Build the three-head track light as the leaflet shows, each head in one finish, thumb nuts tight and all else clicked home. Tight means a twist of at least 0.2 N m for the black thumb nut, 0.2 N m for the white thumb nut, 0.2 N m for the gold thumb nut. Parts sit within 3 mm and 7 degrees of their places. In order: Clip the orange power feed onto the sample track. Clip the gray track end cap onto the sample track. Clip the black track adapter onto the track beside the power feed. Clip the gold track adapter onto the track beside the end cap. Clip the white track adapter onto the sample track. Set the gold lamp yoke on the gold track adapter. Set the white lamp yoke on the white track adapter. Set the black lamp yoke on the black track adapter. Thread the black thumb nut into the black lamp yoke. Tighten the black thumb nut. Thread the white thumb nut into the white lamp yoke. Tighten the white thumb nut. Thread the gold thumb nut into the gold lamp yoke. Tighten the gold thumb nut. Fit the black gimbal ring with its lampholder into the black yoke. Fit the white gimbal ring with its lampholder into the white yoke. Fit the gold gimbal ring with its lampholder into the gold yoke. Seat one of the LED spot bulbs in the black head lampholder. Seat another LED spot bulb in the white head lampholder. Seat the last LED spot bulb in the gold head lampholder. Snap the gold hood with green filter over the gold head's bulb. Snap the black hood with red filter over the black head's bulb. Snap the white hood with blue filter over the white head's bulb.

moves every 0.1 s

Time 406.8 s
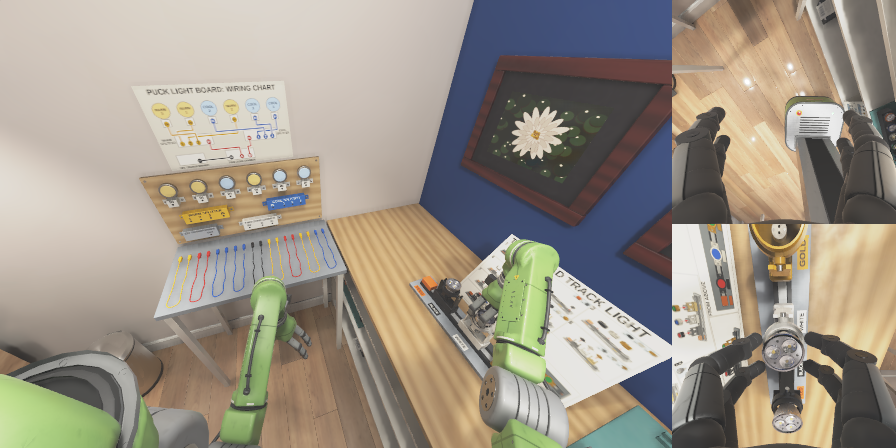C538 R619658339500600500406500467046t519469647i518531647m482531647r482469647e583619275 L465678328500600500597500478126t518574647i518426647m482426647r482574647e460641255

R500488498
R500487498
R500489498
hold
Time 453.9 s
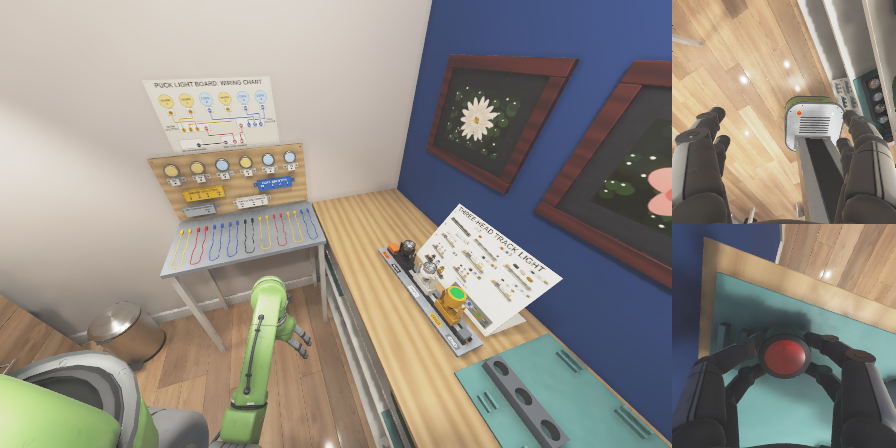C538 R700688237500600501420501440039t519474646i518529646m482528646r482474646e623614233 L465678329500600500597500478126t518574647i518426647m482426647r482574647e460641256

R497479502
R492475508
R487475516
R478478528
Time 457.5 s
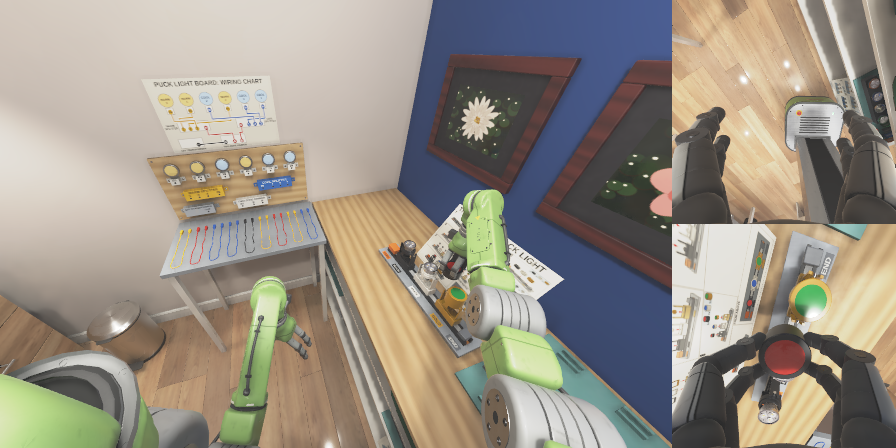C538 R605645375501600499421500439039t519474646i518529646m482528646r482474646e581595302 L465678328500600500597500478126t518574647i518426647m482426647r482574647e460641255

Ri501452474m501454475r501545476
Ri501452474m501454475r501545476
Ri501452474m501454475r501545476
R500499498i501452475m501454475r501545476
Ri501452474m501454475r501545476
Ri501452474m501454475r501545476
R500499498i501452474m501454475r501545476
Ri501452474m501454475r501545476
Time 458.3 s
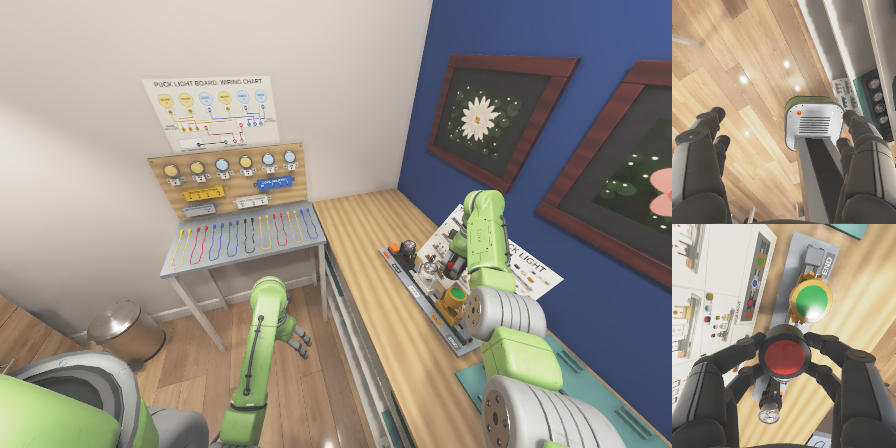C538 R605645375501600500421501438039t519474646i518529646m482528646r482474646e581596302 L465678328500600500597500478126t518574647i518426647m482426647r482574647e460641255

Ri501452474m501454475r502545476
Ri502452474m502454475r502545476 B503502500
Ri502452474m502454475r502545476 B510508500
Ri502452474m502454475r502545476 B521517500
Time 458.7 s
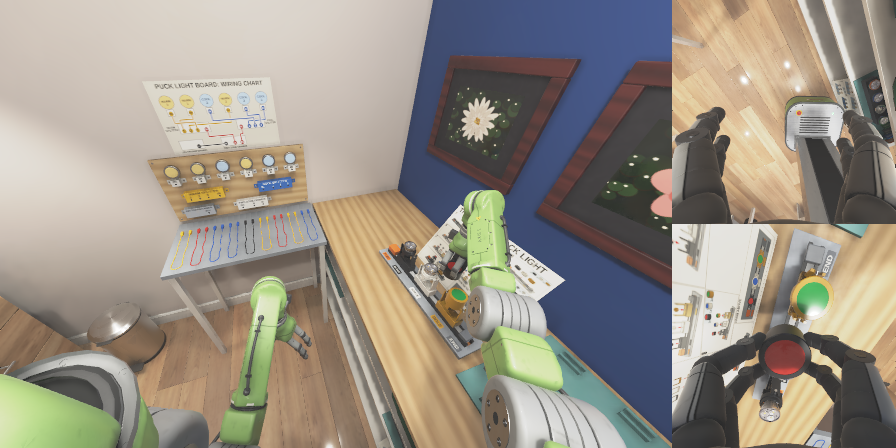C537 R605645376500600500421501438039t519474646i518529646m482528646r482474646e580596303 L465678329499600501597501478126t518574647i518426647m482426647r482574647e460641256

Ri502452474m502454475r502545476 B531526499
Ri502452474m502454475r502545476 B540533499
Ri502452474m502454475r502545476 B546538500
Ri502452474m502454475r502545476 B548540500
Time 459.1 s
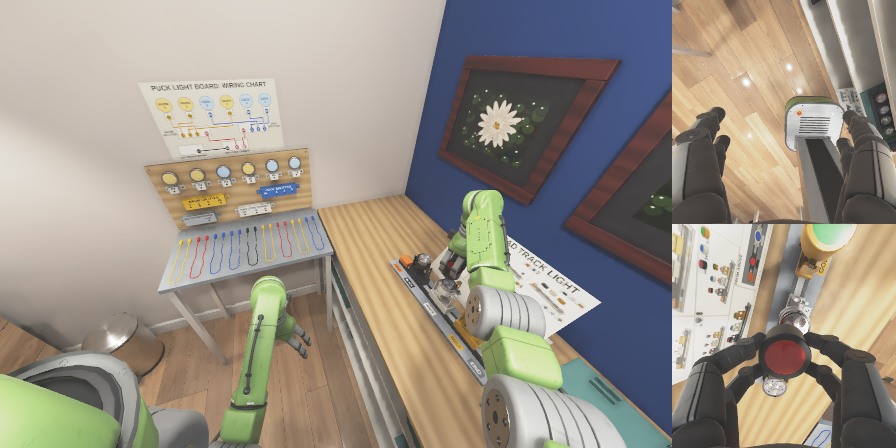C538 R605645375501600500421501438039t519474646i518529646m482528646r482474646e582595300 L465678329500600500597500478126t518574647i518426647m482426647r482574647e462641253

Ri502452474m502454475r502545476 B546538499
Ri502452474m502454475r502545476 B542534499
Ri502452474m502454475r502545476 B535529500
Ri502452474m502454475r502545476 B525521500
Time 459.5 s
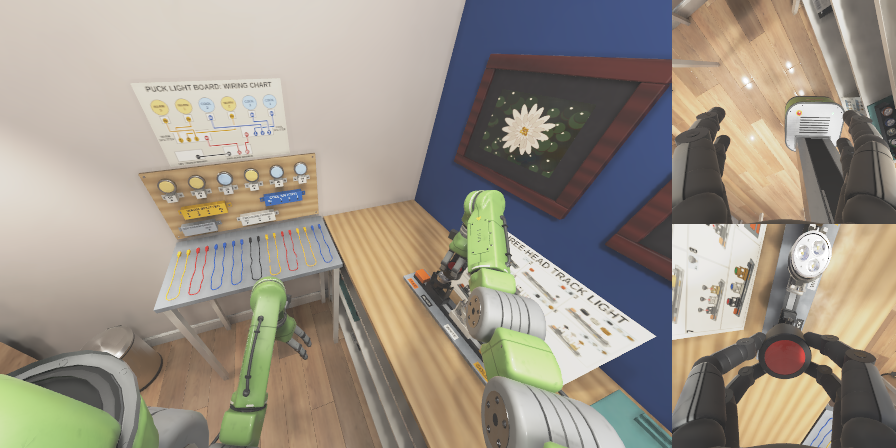C538 R605645374501600500421501438039t519474646i518529646m482528646r482474646e582596299 L466678327500600500597500478126t518574647i518426647m482426647r482574647e462640251

Ri502452474m502454475r502545476 B514512500
Ri502452474m502454475r502545476
Ri502452474m502454475r502545476
Ri502452474m502454475r502545476
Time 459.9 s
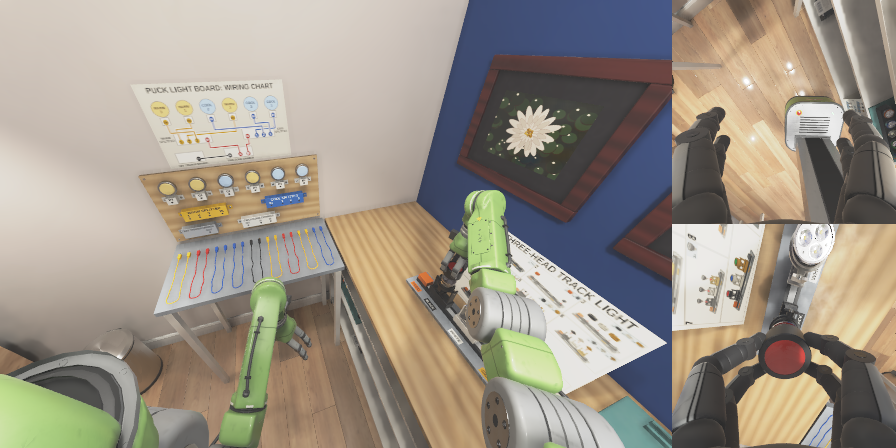C538 R605645374501600500421501439039t519474646i518529646m482528646r482474646e581596302 L466678328500600500597500478126t518574647i518426647m482426647r482574647e460641254

Ri502452474m502454475r502545476
R498501501i502452474m502454475r502545476
Ri502452474m502454475r502545476
Ri502452474m502453475r502545476
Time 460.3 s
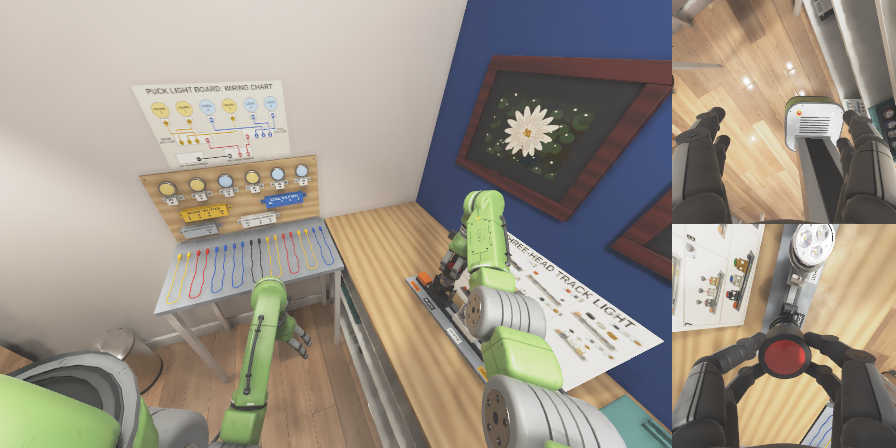C538 R605646375501600500421500438039t519474646i518529646m482528646r482474646e581595302 L466678328500600500597500478126t518574647i518426647m482426647r482574647e460641255

Ri502452474m502453475r502545476
Ri502452474m502454475r502545476
Ri502452474m502454475r502545476
Ri502452474m502454475r502545476
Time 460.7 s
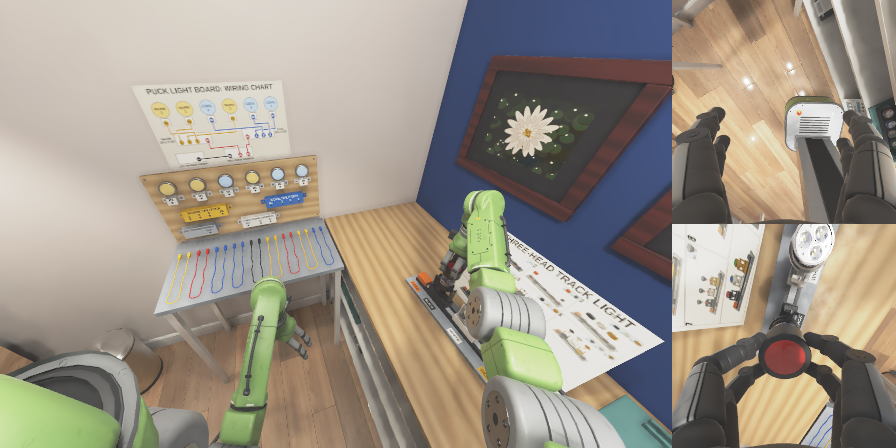C538 R605645375501600500421501438039t519474646i518529646m482528646r482474646e581596303 L465678328500600500597500478126t518574647i518426647m482426647r482574647e460641255

R499504499i502452474m502453475r502545476
R498508500i502452474m502453475r502545476
R498510500i502452474m502454475r502545476
R499508499500499501500i502452474m502454475r502545476
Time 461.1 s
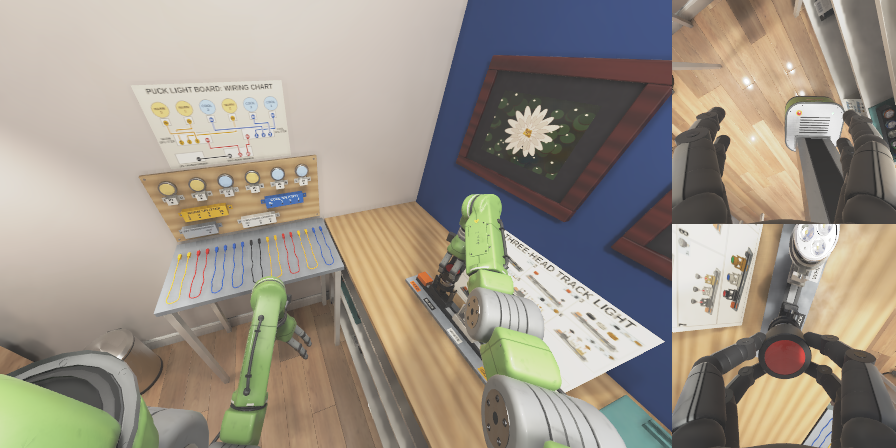C538 R605649375501600500421500438039t519474646i518529646m482528646r482474646e581597302 L466678328500600500597500478126t518574647i518426647m482426647r482574647e460641255

R500504498i502452474m502454475r502545476
Ri502452474m502453475r502545476
R499499499i502452474m502453475r502545476
R499499499i502452474m502453475r502545476
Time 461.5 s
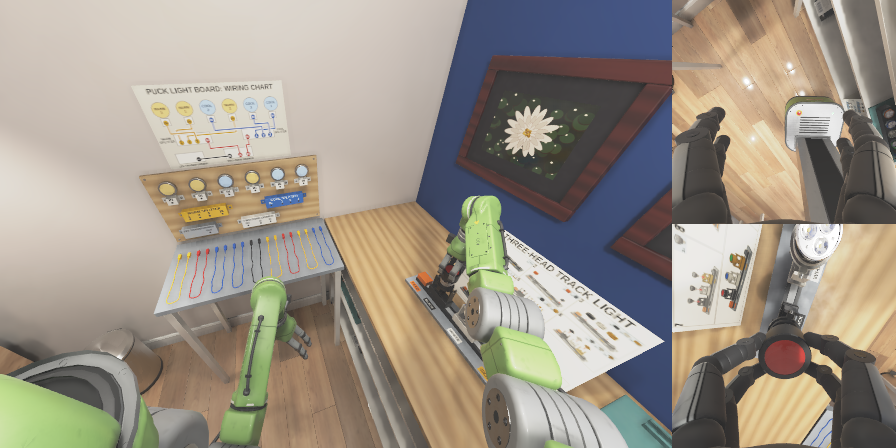C538 R605650375500600500422500438039t519474646i518529646m482528646r482474646e581597302 L465678328500600500597500478126t518574647i518426647m482426647r482574647e460641255

Ri502452474m502454475r502545476
R499501499i502452474m502453475r502545476
R499503499501500499500i502452474m502453475r502545476
R500505498i502452474m502453475r502545476
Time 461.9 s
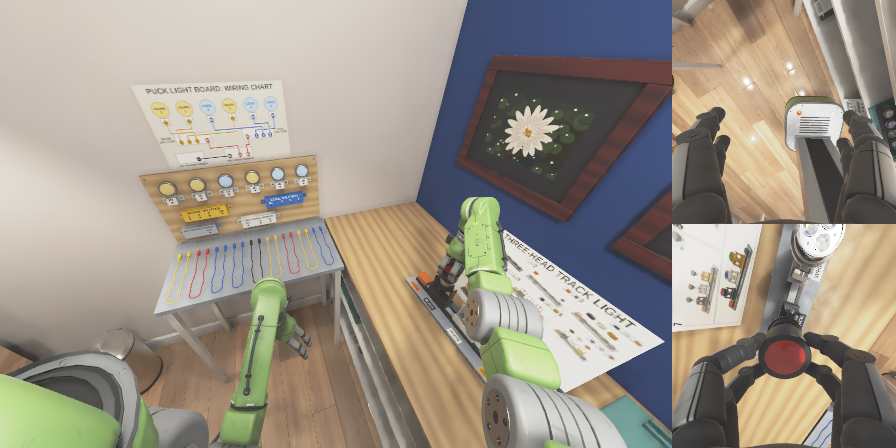C538 R605651375501600500422501438039t519474646i518529646m482528646r482474646e580597302 L465678328500600500597500478126t518574647i518426647m482426647r482574647e460641255

R500505498i502452474m502453475r503545476
R499506498i502452474m502453475r503545476
R499507498i503452474m503453475r503545476
R499505498i503452474m503453475r503545476
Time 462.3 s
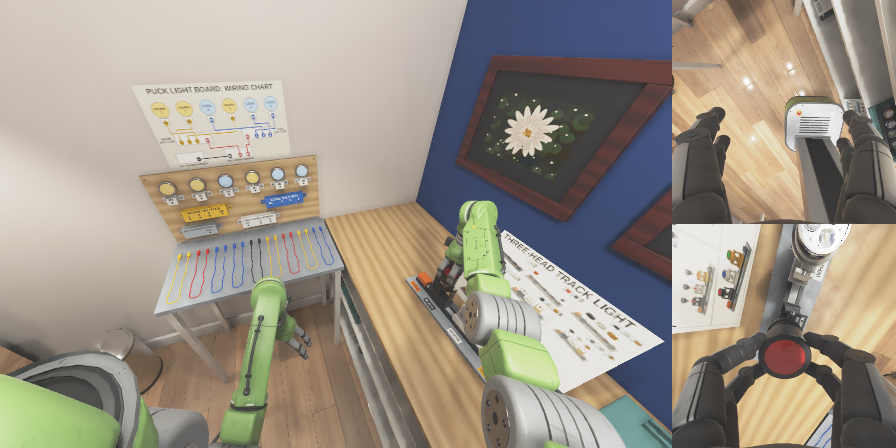C538 R605654375501600500422501438039t519474646i518529646m482528646r482474646e580599302 L465678328500600500597500478126t518574647i518426647m482426647r482574647e460641255

Ri503452474m503453475r503545476
Ri503452474m503453475r503545476
Ri503452474m503453475r503545476
Ri503452474m503453474r503545476
R500503498i503452474m503453474r503545476
R500509498i503452474m503453474r503545476
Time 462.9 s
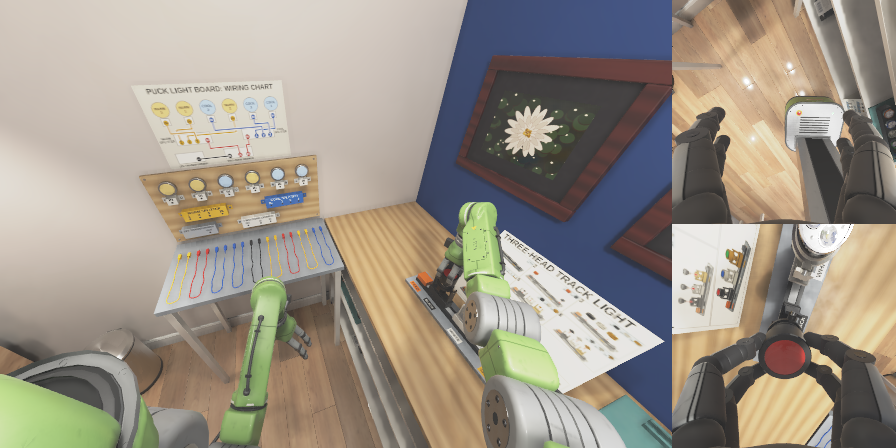C538 R605655375501600500422501438039t519474646i518529646m482528646r482474646e580599302 L465678328500600500597500478126t518574647i518426647m482426647r482574647e460641255

R499512498i503452474m503453474r503545476
R499511499i503452474m503453474r503545476
R499511499i503452474m503453474r503545476
R499511498i503452474m503454474r503545476
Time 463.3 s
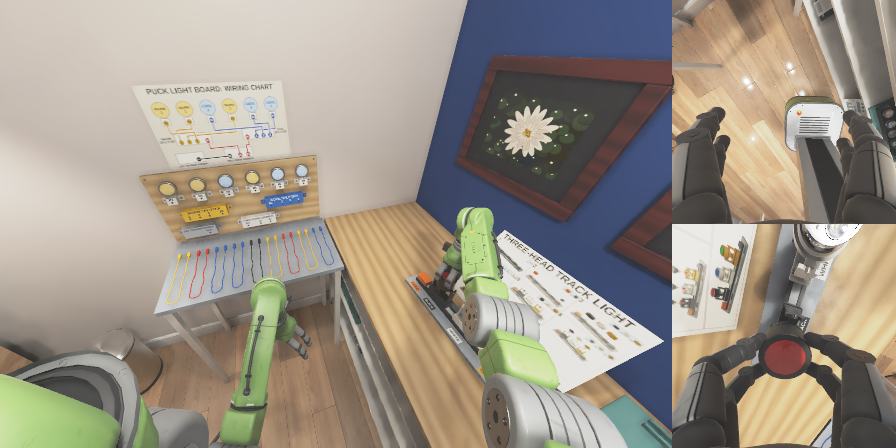C538 R605659376501600500422501438039t519474646i518529646m482528646r482474646e580600302 L466678328500600500597500478126t518574647i518426647m482426647r482574647e460641255

R499514498i503452475m503453475r503544477
R499519498i503453475m503454475r503545476
R499519498
hold
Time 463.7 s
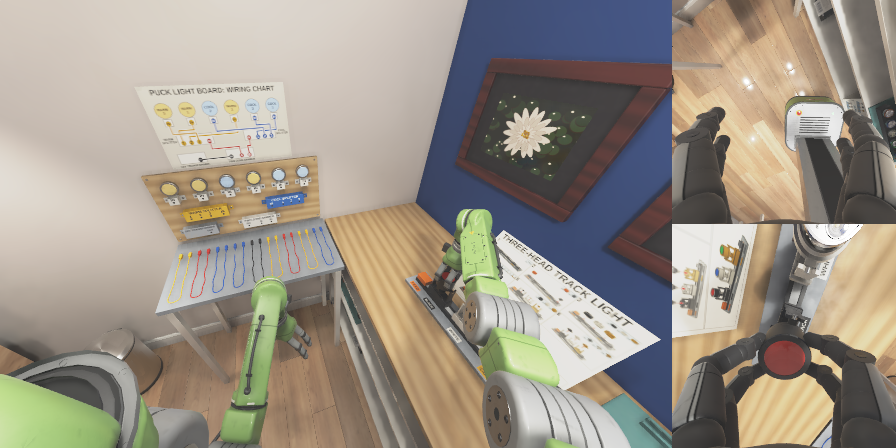C537 R606660377501600502422502438038t519474646i518528645m482527645r482474646e581600304 L466678329500600500597500478126t518574647i518426647m482426647r482574647e461641258

R500512499
R500505499
R499500499
R499497499
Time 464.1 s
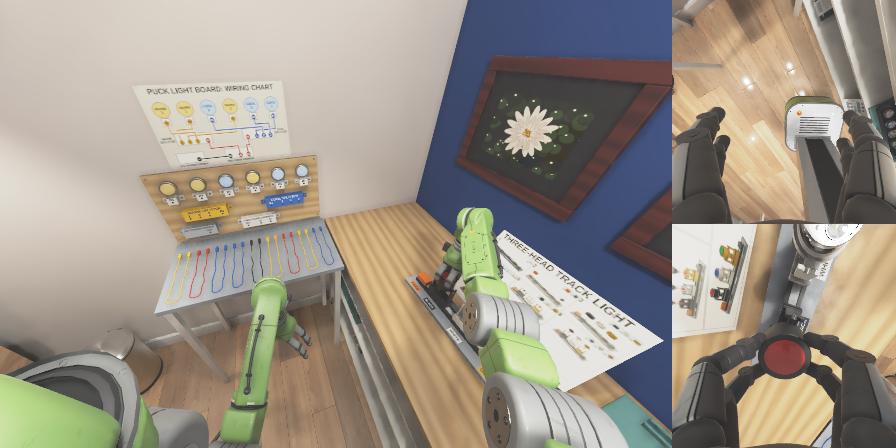C538 R605659376501600500422501438038t519474646i518529645m482527645r482474646e580600302 L466678329500600500597500478126t518574647i518426647m482426647r482574647e460641256

R499496499
hold
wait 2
R499498499t499527489i500461483m500462483r500538482
R499500499t500511497i500484496m500484496r500516496
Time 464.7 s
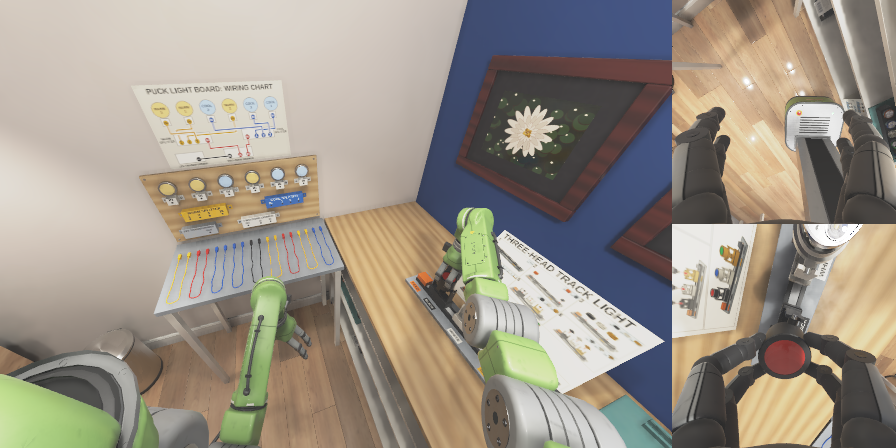C538 R605659375501600500422501438039t520474646i518529646m482528646r482474646e580601302 L465678328500600500597500478126t518574647i518426647m482426647r482574647e460641255

Rt500499500i500500501m500500501r500500501
Rt500499500i500501500m500501500r500499500
Rt500499500r500499500
R499499499t500498499i500501499m500501499r500499499
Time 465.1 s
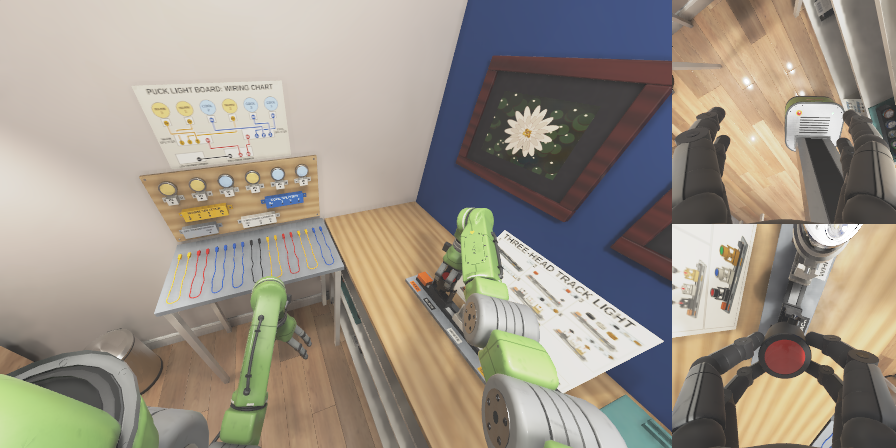C538 R605659375501600500422501438044t520471646i518532646m482530646r482471646e580600302 L466678328500600500597500478126t518574647i518426647m482426647r482574647e460641255

R499488498t499495500i500504500m500504500r500495500
R500477496t499492500i500507500m500508500r500491500
R503471491t499493501m500506501
R506475482t499496500i500503500
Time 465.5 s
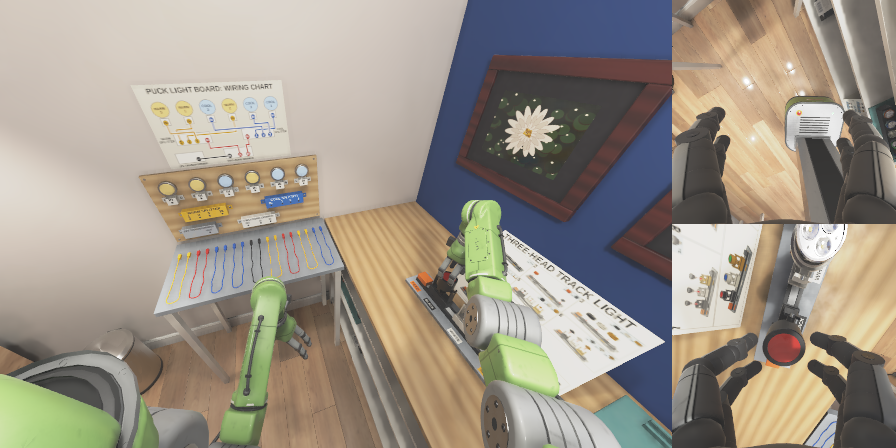C538 R606651373501600501422501438059t519463646i518538646m482537646r482464646e580600301 L465678328500600500597500478126t518574647i518426647m482426647r482574647e460641255

R513483468499501500500t500499500i500500501r500499500
R519492456
R522498449
R523500446i500499500
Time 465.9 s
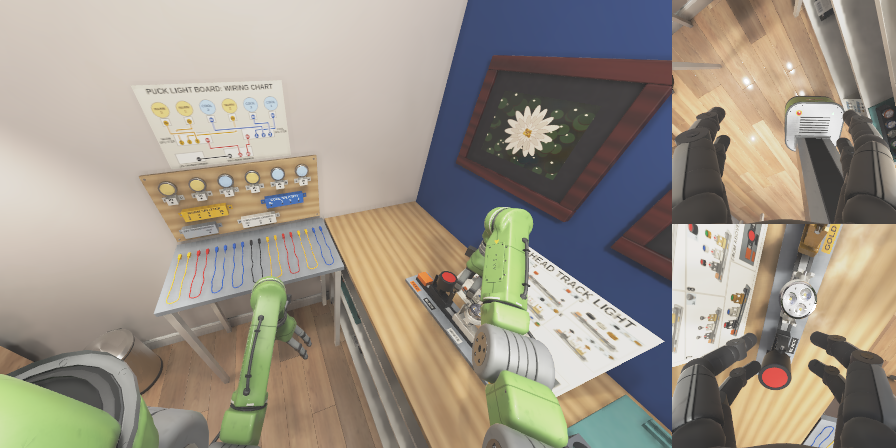C538 R613647356501600501421502438059t519463646i518537647m482537647r482463646e582608290 L465678328500600500597500478126t518574647i518426647m482426647r482574647e460641255

R523500445
R523500445
R522500445
R522500445
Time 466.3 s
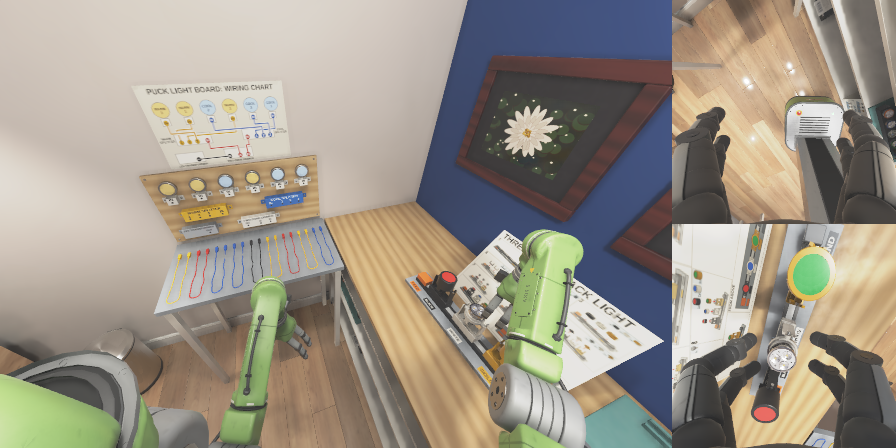C538 R622647333501600501421502438058t519463646i518537647m482537647r482463646e584613274 L465678328500600500597500478126t518574647i518426647m482426647r482574647e460641255

R522500445
R522500445
R521501445
R520501445
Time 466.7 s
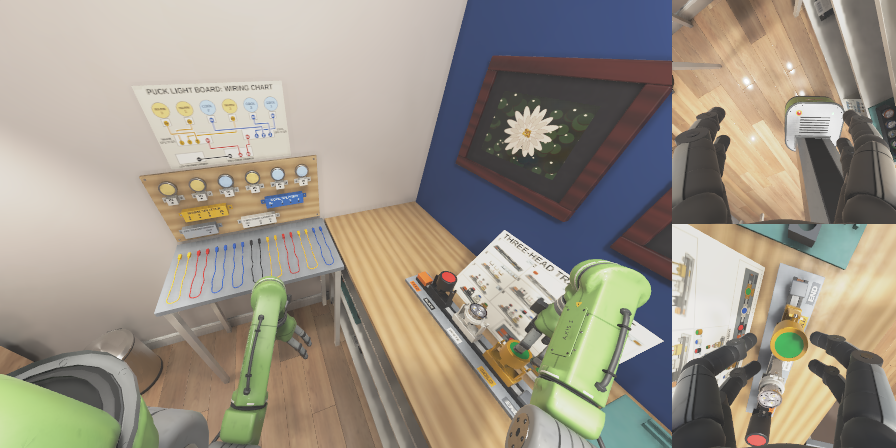C538 R631648311501600501421501438058t519463646i518537647m482537647r482463646e583613259 L465678328500600500597500478126t518574647i518426647m482426647r482574647e460641256

R520501445
R520503445
R520507445
R519511445
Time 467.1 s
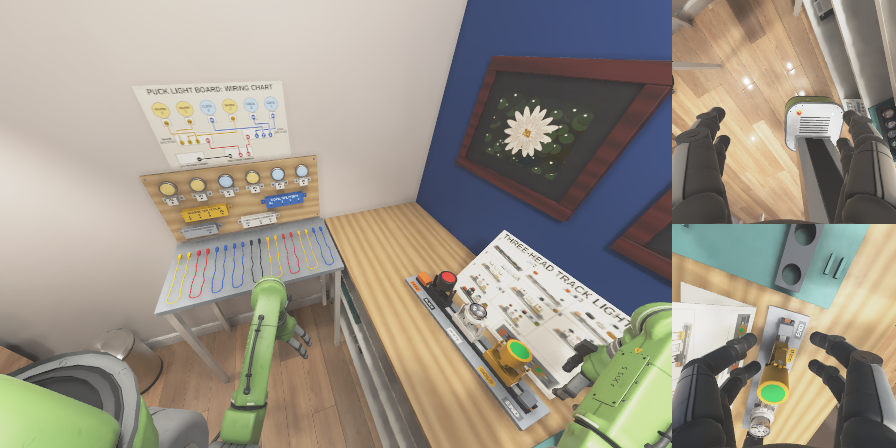C538 R640649289501600501421501438058t519463646i518537647m482537647r482463646e581614248 L466678329500600500597500478126t518574647i518426647m482426647r482574647e460641256

R519513445
R518514446
R518514446
R517514446499501500500
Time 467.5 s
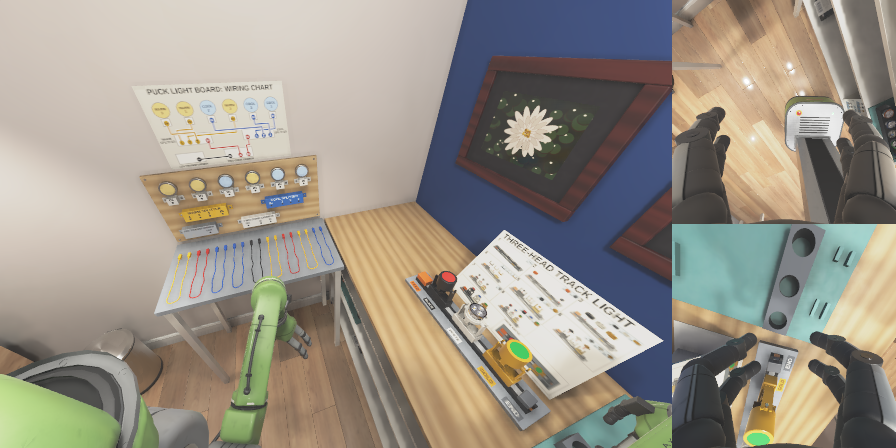C538 R648655266501600501421501438058t519463646i518537647m482537647r482463646e580618239 L466678329500600500597500478126t518574647i518426647m482426647r482574647e460641256

R517513446
R517513446
R517513446
R516514446
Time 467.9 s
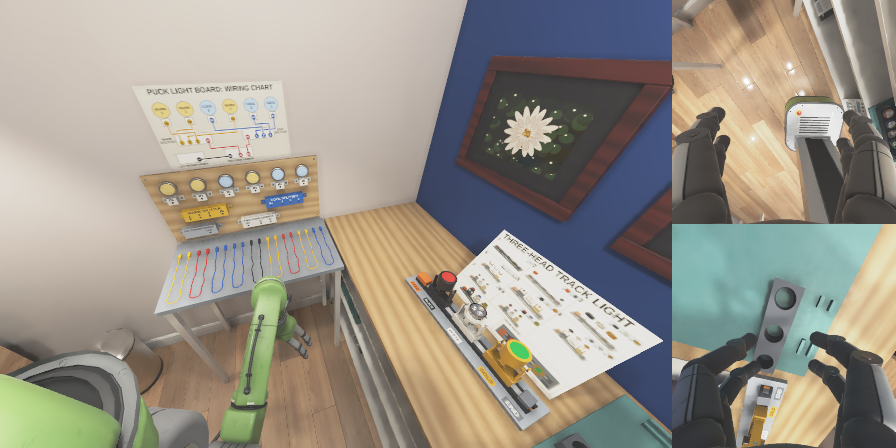C538 R655661244500600501421500439058t519463646i518537647m482537647r482463646e582620233 L466678329500600500597500478126t518574647i518426647m482426647r482574647e460641256

R515513446
R515513447
R515513447
R515513446
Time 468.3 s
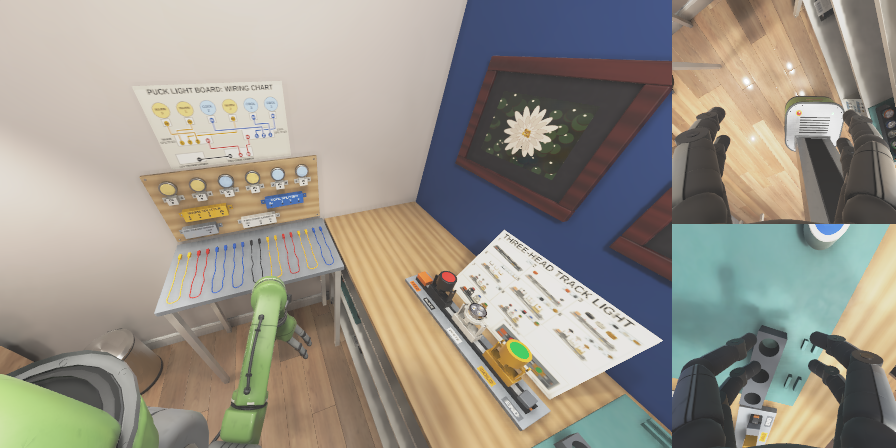C538 R662667222500600501421500439058t519463646i518537647m482537647r482463646e586622228 L466678329500600500597500478126t518574647i518426647m482426647r482574647e460641256

R515513446
R515512446
R514512447
R513512449
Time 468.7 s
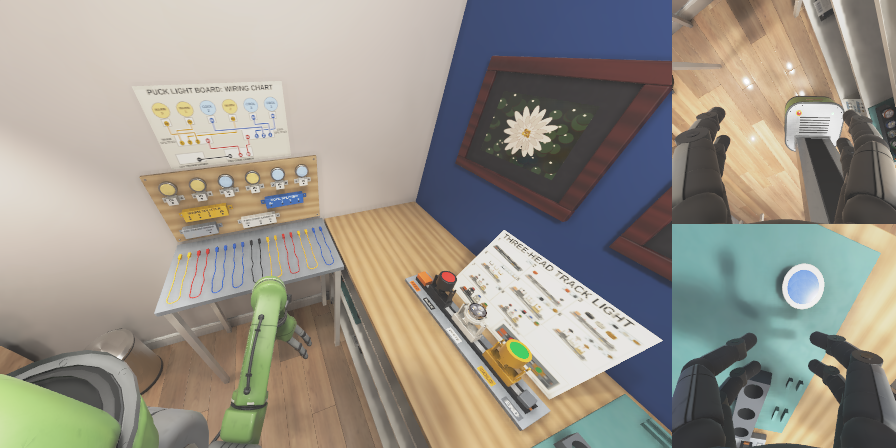C538 R668673200500600501421500439058t519463646i518537647m482537647r482463646e593622220 L465678329500600500597500478126t518574647i518426647m482426647r482574647e460641256

R511511455
R509510462
R507509472
R504508481
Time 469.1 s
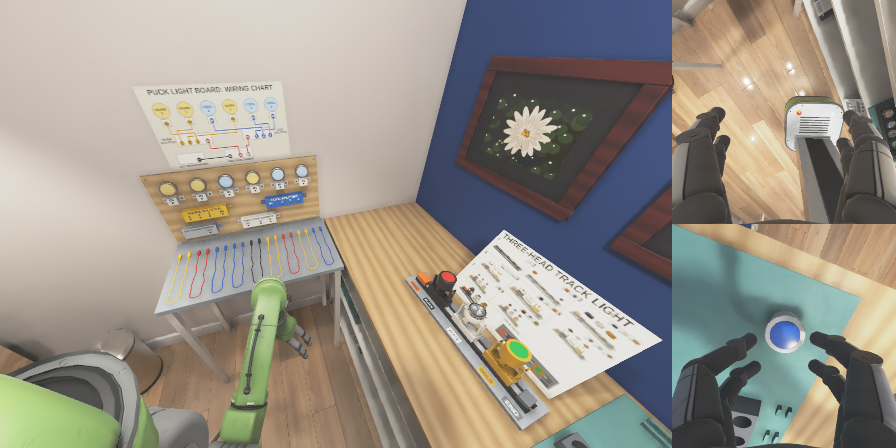C538 R672678185500600500421500439058t519463646i518537647m482537647r482463646e599621213 L465678329500600500597500478126t518574647i518426647m482426647r482574647e460641257

R502504491
hold
R499499500
hold
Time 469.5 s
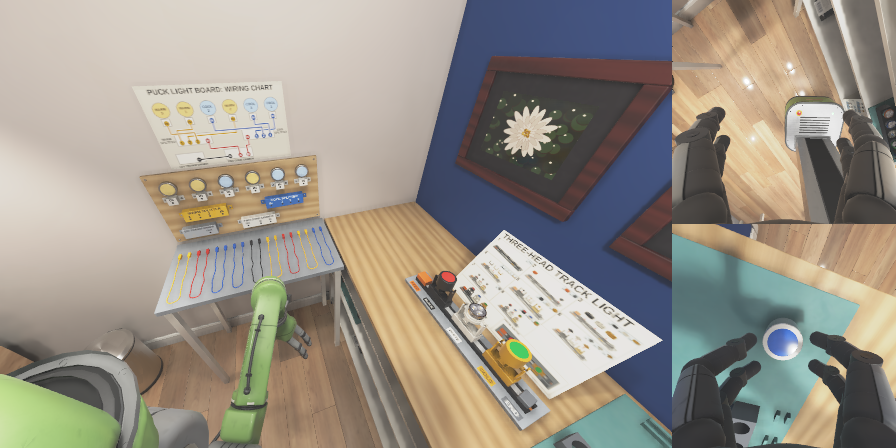C538 R672678183500600500421500439058t519463646i518537647m482537647r482463646e600621212 L465678329500600500597500478126t518574647i518426647m482426647r482574647e460641256

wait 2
R499499501
R498499502
Re500490500
hold
